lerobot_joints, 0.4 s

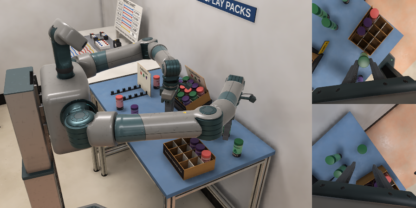R joints 94 24 -95 72 -84 88 -94, 725 -149 134, -1 1 -100, -61 -79 0, 66. L joints 94 15 -83 111 -83 96 -120, 486 -20 186, -2 0 -100, -60 -80 1, 41. Torso joints 682. Base. Camera 24 -1156 1025, 28 80 -53, 94 -33 0
{"right_j1.pos": 94.4, "right_j2.pos": 23.6, "right_j3.pos": -95.1, "right_j4.pos": 72.3, "right_j5.pos": -84.5, "right_j6.pos": 87.9, "right_j7.pos": -93.7, "right_grip.pos": 52, "left_j1.pos": 93.7, "left_j2.pos": 14.6, "left_j3.pos": -83.1, "left_j4.pos": 111.0, "left_j5.pos": -83.1, "left_j6.pos": 96.0, "left_j7.pos": -120.0, "left_grip.pos": 32, "t1.pos": 682.4, "forward.pos": 0.0, "left.pos": 0.0, "turn_left.pos": 0.0}

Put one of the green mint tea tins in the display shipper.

{"right_j1.pos": 93.5, "right_j2.pos": 19.1, "right_j3.pos": -95.0, "right_j4.pos": 57.2, "right_j5.pos": -85.3, "right_j6.pos": 88.0, "right_j7.pos": -103.2, "right_grip.pos": 52, "left_j1.pos": 93.5, "left_j2.pos": 10.0, "left_j3.pos": -84.1, "left_j4.pos": 93.4, "left_j5.pos": -86.0, "left_j6.pos": 96.5, "left_j7.pos": -131.2, "left_grip.pos": 24, "t1.pos": 682.5, "forward.pos": 0.1, "left.pos": 0.0, "turn_left.pos": 0.0}
